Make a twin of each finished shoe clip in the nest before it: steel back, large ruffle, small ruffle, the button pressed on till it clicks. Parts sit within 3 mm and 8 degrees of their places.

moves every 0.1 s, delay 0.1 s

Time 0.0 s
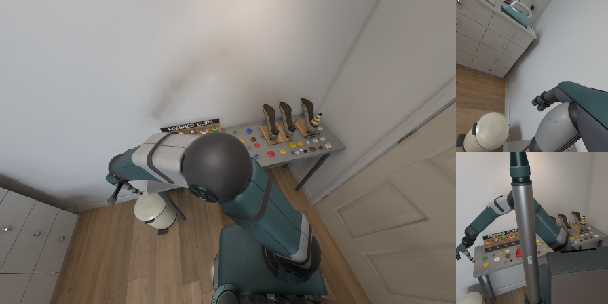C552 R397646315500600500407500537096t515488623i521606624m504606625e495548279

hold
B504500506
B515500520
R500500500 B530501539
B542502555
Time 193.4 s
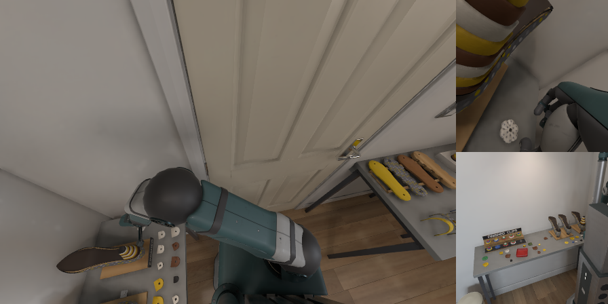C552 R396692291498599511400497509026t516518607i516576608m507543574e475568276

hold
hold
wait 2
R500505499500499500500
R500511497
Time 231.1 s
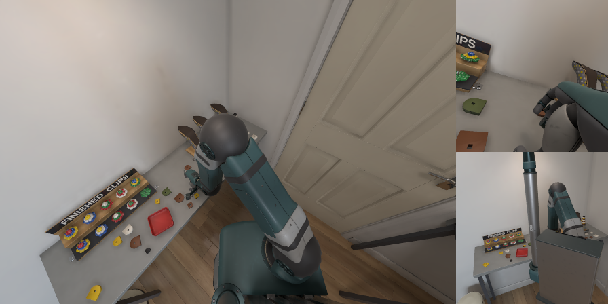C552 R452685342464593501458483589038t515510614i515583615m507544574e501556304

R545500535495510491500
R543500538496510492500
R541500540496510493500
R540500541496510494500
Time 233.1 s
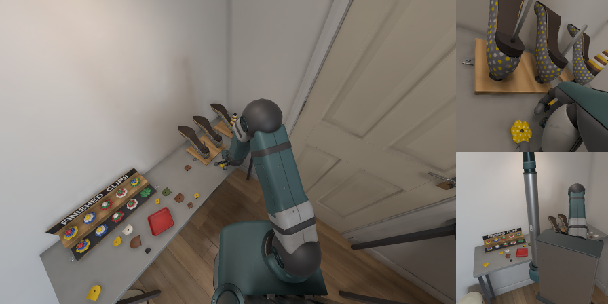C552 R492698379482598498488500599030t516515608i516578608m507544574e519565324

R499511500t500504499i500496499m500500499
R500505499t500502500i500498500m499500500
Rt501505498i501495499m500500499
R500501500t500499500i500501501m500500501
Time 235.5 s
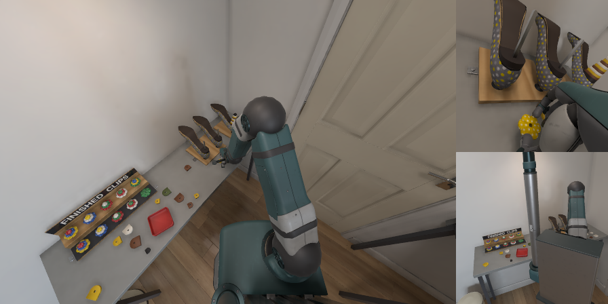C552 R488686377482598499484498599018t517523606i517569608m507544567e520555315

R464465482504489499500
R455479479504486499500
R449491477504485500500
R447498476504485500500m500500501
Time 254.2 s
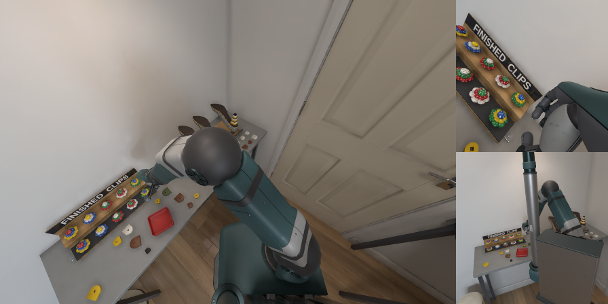C552 R408667330488599507413486547014t517526607i517567608m507544574e493553288

hold
hold
hold
hold
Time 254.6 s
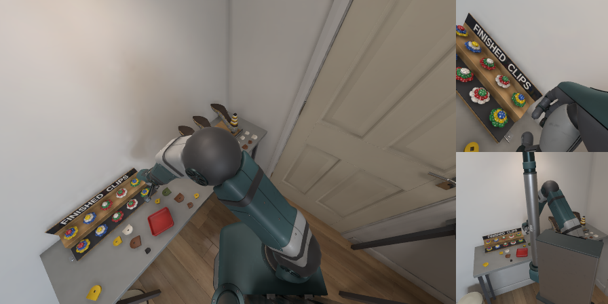C552 R408667330488599507413486547014t517526607i517567608m507544574e493553288

hold
hold
hold
hold
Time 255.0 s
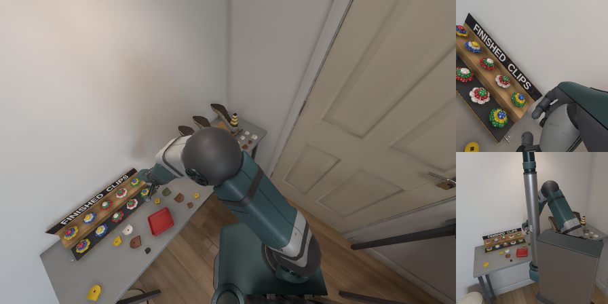C552 R408667330488599507413486547014t517526607i517567608m507544574e493553288

done
